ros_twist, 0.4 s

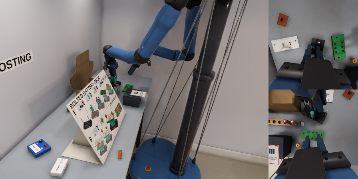R 395 -37 133, 37 21 -91, 49 -87 0, 26. L 532 -19 88, -2 -36 -93, -99 10 -2, 17. Base. Camera -169 1193 652, 35 -83 -44, -90 -43 10

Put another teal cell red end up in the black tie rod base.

right_twist: {linear: {x: 0.000, y: 0.000, z: 0.000}, angular: {x: 0.00, y: 0.00, z: 0.00}}
right_gripper: {position: 0.026}
left_twist: {linear: {x: -0.007, y: -0.002, z: 0.000}, angular: {x: 0.00, y: 0.00, z: 0.00}}
left_gripper: {position: 0.012}
cmd_vel: {linear: {x: 0.000, y: 0.000}, angular: {z: 0.000}}
